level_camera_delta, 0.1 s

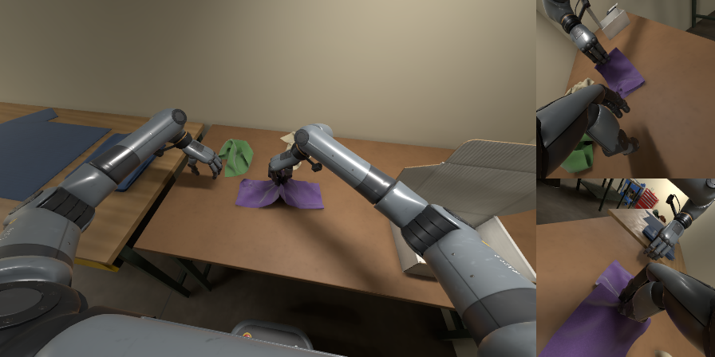R 44 543 459, 1 100 0, -100 1 6, 0, tips 16 38 124, 24 52 125, 6 53 124, -13 48 121. L -237 545 502, -9 100 -1, -99 -9 7, 50, tips 17 -14 123, 27 -80 125, 6 -80 124, -16 -80 121. Base. Head 9 49. Camera 624, 0 75 66, 100 0 0

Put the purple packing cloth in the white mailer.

R500472499502500499500t502518494i499490496m500496498r500501500 L500500500500500500499t500500500i500501500m500499500r500500500 B500500500
